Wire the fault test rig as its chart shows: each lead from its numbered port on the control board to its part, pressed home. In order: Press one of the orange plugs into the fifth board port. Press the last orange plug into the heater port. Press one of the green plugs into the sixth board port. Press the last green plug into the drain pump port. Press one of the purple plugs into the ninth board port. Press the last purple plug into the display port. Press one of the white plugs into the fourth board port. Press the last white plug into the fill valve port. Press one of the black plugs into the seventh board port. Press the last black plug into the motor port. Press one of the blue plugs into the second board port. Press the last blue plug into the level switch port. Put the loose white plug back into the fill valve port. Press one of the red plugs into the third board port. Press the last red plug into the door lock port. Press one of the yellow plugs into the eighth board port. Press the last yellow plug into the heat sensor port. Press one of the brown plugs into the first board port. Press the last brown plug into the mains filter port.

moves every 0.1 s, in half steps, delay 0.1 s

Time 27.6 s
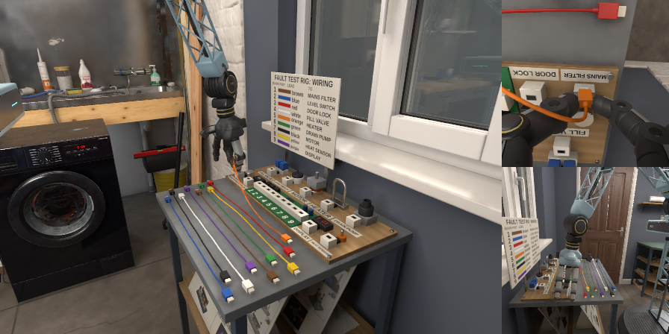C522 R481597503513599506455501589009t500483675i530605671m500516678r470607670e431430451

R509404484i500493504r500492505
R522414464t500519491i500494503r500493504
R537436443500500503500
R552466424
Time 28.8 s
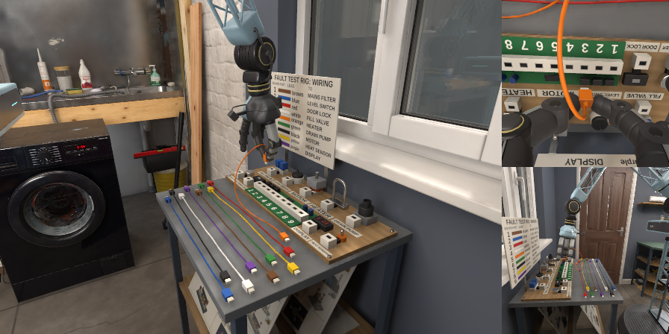C522 R509578460511599509455497589009t500483675i530595677m500516678r470596676e447420409

R522584467e544558495
R510580483e534554511
R506560492e524540511
R501530496501500498500e512522507
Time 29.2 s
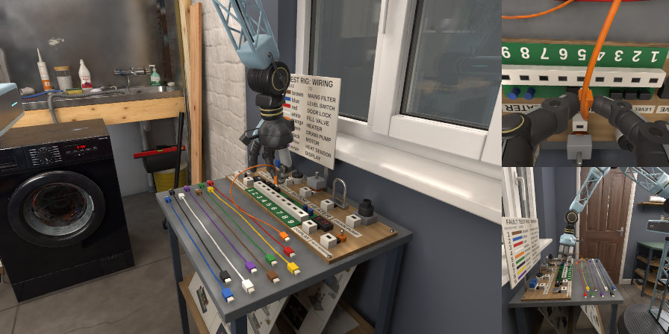C522 R514594454510599510456496590009t500483675i530594676m500516678r470594677e455431409

Re502506504
hold
hold
hold
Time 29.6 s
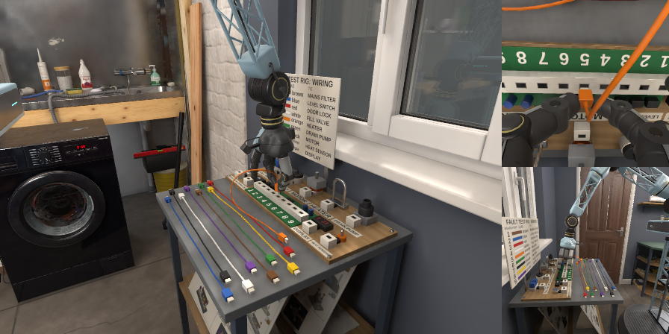C522 R514596453511599510456495589009t500483675i530594676m500516678r470594677e455432409

R503504500502498501500
R503506500
R503510500
R502512501
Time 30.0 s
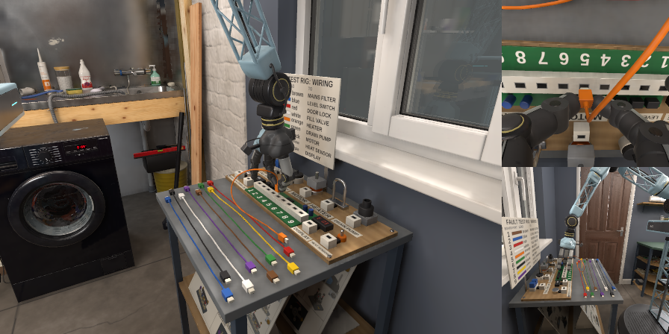C522 R515597453510599511455495589009t500483675i530594676m500516678r470594677e456433408

R499514502
R500514500
R500510500
Rt500518492m500468483
